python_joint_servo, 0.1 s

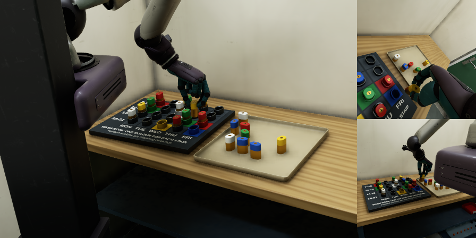R joints 53 71 48 111 72 -76 -28, 440 -192 129, 0 0 -100, 0 -100 0, 15, tips 15 31 124, 24 60 125, 7 61 125, -10 43 56, -22 42 51. Torso joints 913. Camera -842 -457 629, 90 22 -39, 20 -98 -9
arm.servo_j([0.919, 1.235, 0.837, 1.945, 1.253, -1.323, -0.493])
arm.gripper.move(0.015)
arm.move_thumb(0.015, 0.031, 0.124)
arm.move_index(0.024, 0.060, 0.125)
arm.move_middle(0.007, 0.061, 0.125)
arm.move_ring(-0.010, 0.043, 0.056)
arm.move_little(-0.022, 0.042, 0.051)
torso.move(0.913)

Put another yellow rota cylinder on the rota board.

arm.servo_j([0.743, 1.310, 0.913, 1.788, 1.452, -1.481, -0.361])
arm.gripper.move(0.000)
arm.move_thumb(0.016, 0.041, 0.121)
arm.move_index(0.023, 0.054, 0.123)
arm.move_middle(0.006, 0.055, 0.123)
arm.move_little(-0.021, 0.041, 0.051)
